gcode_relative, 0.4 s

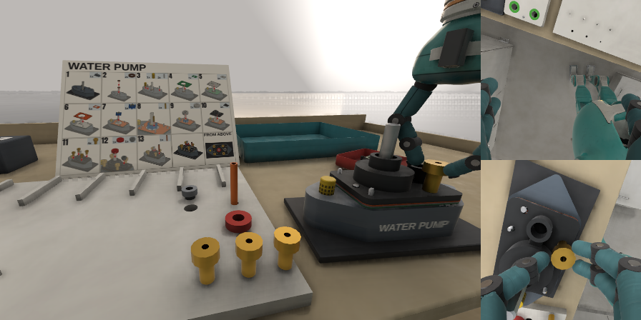R 284 -370 112, -1 -1 -100, -100 0 1, 23, tips 0 -21 145, 12 20 146, -12 20 146. L 344 275 398, 0 0 -100, 0 -100 0, 126, tips 0 75 145, 12 -74 147, -12 -74 147. Base. Head -29 18. Camera 190 -45 188, 83 -45 -31, -48 -88 0

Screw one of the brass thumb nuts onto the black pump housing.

T1 G91 G1 X-0.2 Y0.0 Z-0.4 A0.0 B0.0 C-2.7 S4.3
T1 M100 (thumb) 0.0 5.8 -1.8
T1 M100 (index) 0.0 -4.2 -1.6
T1 M100 (middle) 0.0 -3.3 -0.7
